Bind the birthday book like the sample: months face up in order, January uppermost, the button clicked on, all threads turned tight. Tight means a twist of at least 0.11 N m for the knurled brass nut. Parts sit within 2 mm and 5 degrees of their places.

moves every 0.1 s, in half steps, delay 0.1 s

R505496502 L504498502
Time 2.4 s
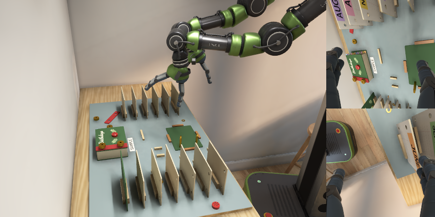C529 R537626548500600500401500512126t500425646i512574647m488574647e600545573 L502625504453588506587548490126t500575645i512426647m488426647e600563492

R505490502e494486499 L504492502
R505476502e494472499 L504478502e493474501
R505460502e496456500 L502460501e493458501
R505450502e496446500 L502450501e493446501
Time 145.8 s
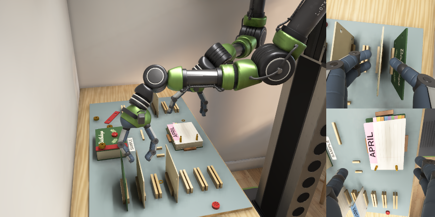C529 R524631481485599497596515523119t500431645i512568647m488567647e601577557 L483633412510589455403500478029t500524646i512477647m488477646e580569442

L500546500t500495500i500505500m500504500
L502534500t500495500i500505500m500505500
L502518500t500495500i500505500m500505500
Lt500495500i500505500
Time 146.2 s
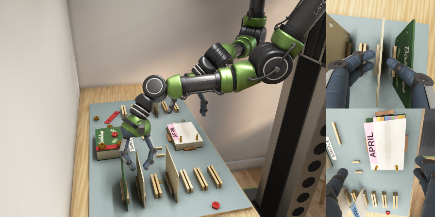C529 R524631481485599497596515523119t500431645i512568647m488567647e601577557 L483640411510589455403500478018t500518646i512483647m488482646e579568442

L502500500t500495500i500505500m500505500
Lt500495500i500505500m500505500
Lt500495500i500505500
Lt500495500i500505500m500505500
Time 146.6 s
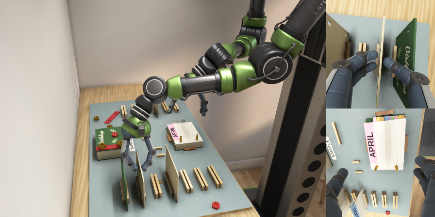C529 R524631481485599497596515523119t500431645i512568647m488567647e601577557 L483641411510589455402499478007t500512646i512488647m488487646e579568442

Lt500495500i500505500m500505500
Lt500495500i500505500m500505500
Lt500499500i500501500m500505500
Lt500496498i500503498m500502499
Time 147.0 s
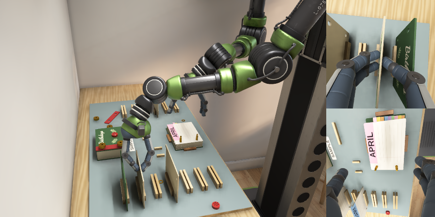C529 R524631481485599497596515523119t500431645i512568647m488567647e601577557 L483641411510589455402499478000t500509646i512491647m488491647e579568442

Lt500489494i500509496m500507496
L502498500t500482491i500514494m500512494
R500496498498500502500 L502490500t500481490i500515493m500514493
R501492494497500506500 L502482500
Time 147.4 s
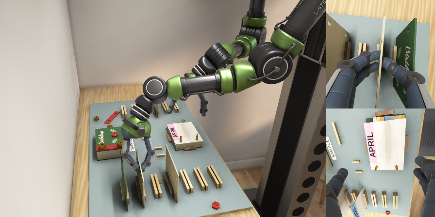C529 R524631481485599496596515523119t500431645i512568647m488567647e601577557 L483640411510589455403500478000t500507645i512492647m488492646e579568442

R499488492495500509500 L502466500i500515493
R500486488494500511500 L502452502
R498484486494502515500 L501430504
R497480481493502517500 L501410510
